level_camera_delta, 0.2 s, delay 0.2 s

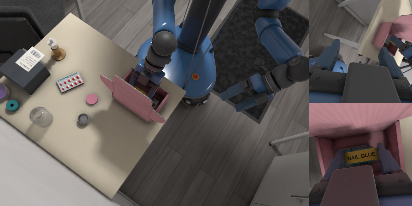R 40 825 311, -29 87 -41, -82 0 57, 69. L 356 746 261, -63 74 -23, -78 -59 21, 86. Base. Camera 898, 11 94 31, 99 -12 0

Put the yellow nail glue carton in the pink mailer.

R500526500500501500498 L500499501500500500446 B500500500
